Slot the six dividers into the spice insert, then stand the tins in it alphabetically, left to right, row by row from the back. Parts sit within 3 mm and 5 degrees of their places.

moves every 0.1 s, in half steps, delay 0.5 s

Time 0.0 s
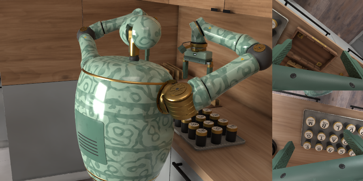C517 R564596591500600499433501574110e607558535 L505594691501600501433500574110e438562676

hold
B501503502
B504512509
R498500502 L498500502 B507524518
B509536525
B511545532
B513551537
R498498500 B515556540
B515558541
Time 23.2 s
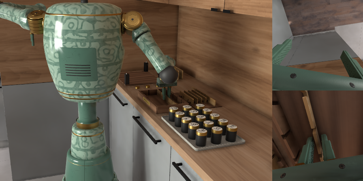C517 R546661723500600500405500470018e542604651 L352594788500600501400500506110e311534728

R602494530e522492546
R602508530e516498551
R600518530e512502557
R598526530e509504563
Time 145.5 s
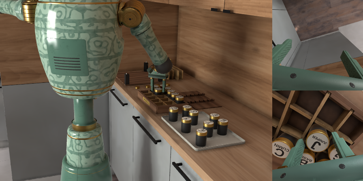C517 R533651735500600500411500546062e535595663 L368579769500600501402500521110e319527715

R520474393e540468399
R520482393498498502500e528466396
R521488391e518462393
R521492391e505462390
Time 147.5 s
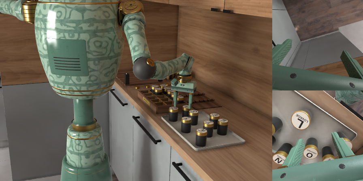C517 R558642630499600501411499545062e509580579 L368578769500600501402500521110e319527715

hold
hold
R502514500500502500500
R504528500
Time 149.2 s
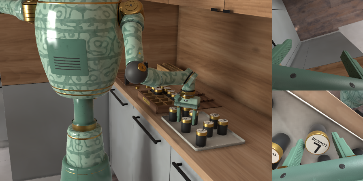C517 R560656620500600500411500546062e501585583 L368578769500600501402500521110e319527715

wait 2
R500478500502500500504e496496496
R500456500
R500436500500500500500e506476478
R500422504e503486488
R497424518e511488491
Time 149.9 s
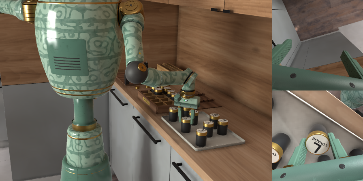C517 R560656620500600499411500546047e501585583 L368578769500600501402500521110e319527715

R493438540e535476483
R487460569e555482492
R483482593e561502513
R482494605e566518531
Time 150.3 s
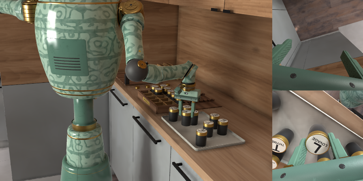C517 R560645621500600500411500546047e502582580 L368578769500600501402500521110e319527715

R480500605e569524542
R480502603e570526548
R480500603e570524558
R480500603e569522568
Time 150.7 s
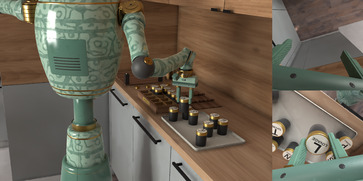C517 R558633632500600499411500546047e508578578 L368578769500600501402500521110e319527715

R482502603e566522575
R482502603502500500500e560520581
R480500603e551520588
R480500603e539520593
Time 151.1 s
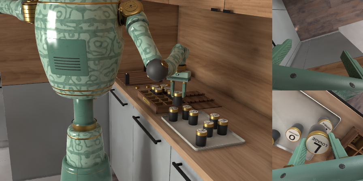C517 R553633655500600499411500546047e523583587 L368579769500600501402500521110e319527715

R480500603502500500500e528520599
R480500603e516520602
R480502603e504520603
R480502603e492518602
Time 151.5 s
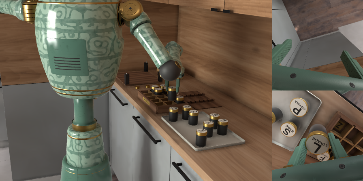C517 R548634678500600499411501546047e538588604 L368578769500600501402500521110e319527715

R480500599e482514597
R484500579e482510579
R488500555
R492500529
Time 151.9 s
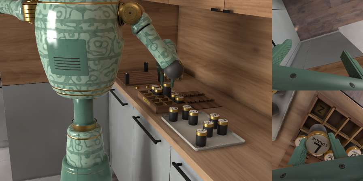C517 R543635700500600499411501546047e544592627 L368578769500600501402500521110e319527715

hold
R498498500
hold
R500502500
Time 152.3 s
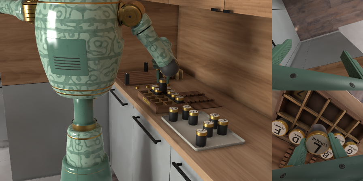C517 R539635719500600499411501546047e542595647 L368579770500600501402500521110e319527715

R500520498
R498538498
R498552498
R500560498
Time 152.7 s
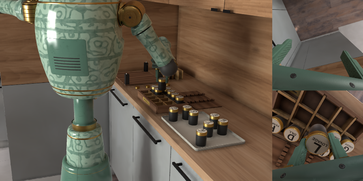C517 R538635722500600500411500545047e540595651 L368578769500600501402500521110e319527715

R500558498
R500550498
R500536498
R500520498
